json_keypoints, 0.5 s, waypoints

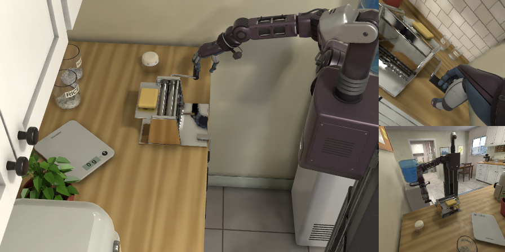R 480 -420 113, 11 2 -99, 97 21 11, 30, tips 12 16 104, 18 59 104, 4 59 104, -10 63 102, -23 65 92. Camera 172 954 1335, 17 -66 -73, -96 -27 2
{"arm": {"points": [467.4, -422.6, 232.8, 455.8, -424.9, 110.8, 504.5, -414.5, 116.2], "thumb": [12.4, 16.4, 104.4], "index": [17.7, 59.1, 104.4], "middle": [3.7, 59.1, 103.7], "ring": [-10.5, 62.6, 102.4], "little": [-23.4, 65.3, 91.8]}}

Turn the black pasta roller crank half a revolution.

{"arm": {"points": [491.0, -418.2, 165.4, 476.9, -421.2, 43.2, 529.3, -409.9, 48.8], "thumb": [12.6, 16.5, 104.5], "index": [17.7, 61.6, 105.4], "middle": [3.3, 63.2, 105.3], "ring": [-10.4, 63.5, 102.2], "little": [-23.4, 65.7, 91.8]}}
